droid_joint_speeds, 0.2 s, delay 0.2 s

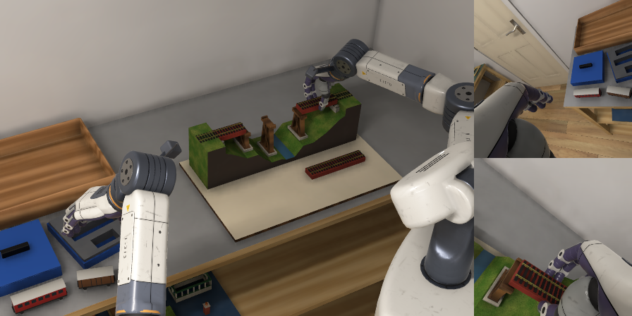R joints 105 79 -109 66 -101 53 -153, 551 -701 140, 0 0 -100, 81 -58 0, 30, tips 15 25 124, 24 69 125, 6 70 125, -10 42 56, -22 42 51. L joints 99 34 -62 91 66 -101 50, 606 156 369, 0 0 -100, -100 0 0, 96, tips 15 12 123, 21 -106 124, 4 -106 125, -13 -107 122, -28 -104 102. Torso joints 656. Base. Camera -33 927 1373, 34 -69 -64, -88 -47 3

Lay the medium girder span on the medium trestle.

[0.27, -0.02, -0.39, -0.01, 0.10, -0.09, 0.01, 0.85, 0.007, -0.004, 0.000, 0.000, 0.000, 0.000, 0.000, 0.000, 0.000, 0.000, 0.000, 0.000, 0.000, 0.000, 0.000, 0.00, 0.00, 0.00, 0.00, 0.00, 0.00, 0.00, 0.00, 0.000, 0.000, 0.000, 0.000, 0.000, 0.000, 0.000, 0.000, 0.000, 0.000, 0.000, 0.000, 0.000, 0.000, 0.000, 0.001, 0.000, 0.000, 0.00]
